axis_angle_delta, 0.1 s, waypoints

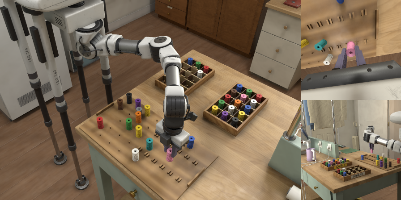R 843 -134 1008, 0 -1 -100, 100 1 0, 23. Base. Camera 1236 -663 1874, -50 53 -69, 73 69 1

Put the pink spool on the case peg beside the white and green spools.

position: -3.3 5.7 4.6; rotation: 0.30 0.05 -0.95 0.8; gripper: 0.0
base: 0.0 0.0 0.0
